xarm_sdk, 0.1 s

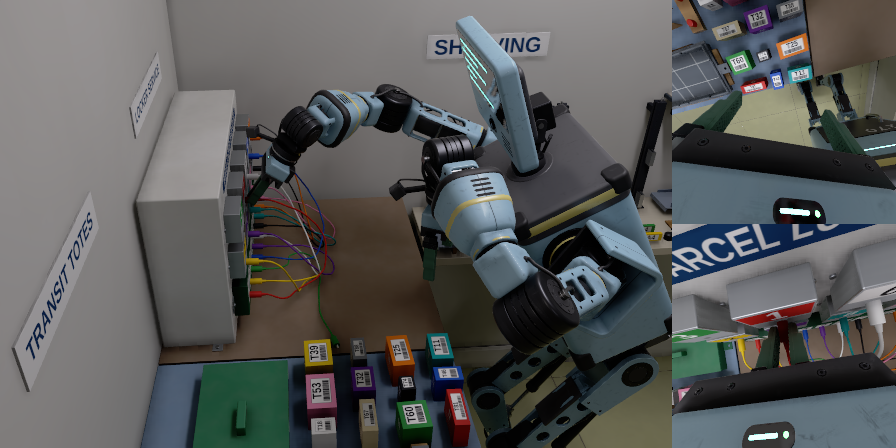R 716 -132 283, 58 0 -82, -1 -100 -1, 14. L 356 214 334, 0 -1 -100, -48 -88 1, 110. Base. Camera 626 1226 1056, -6 -84 -53, -100 8 -1
right.set_servo_cartesian([715.6, -132.2, 283.0, -179.5, -35.2, -0.6])
right.set_gripper_position(106)
left.set_servo_cartesian([356.4, 214.3, 334.1, 179.7, -0.1, -28.6])
left.set_gripper_position(850)
base.move(0.0, 0.0, 0.0)

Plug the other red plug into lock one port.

right.set_servo_cartesian([714.4, -132.2, 283.0, -179.5, -35.2, -0.7])
right.set_gripper_position(245)
left.set_servo_cartesian([356.3, 214.1, 334.2, 179.8, -0.1, -28.4])
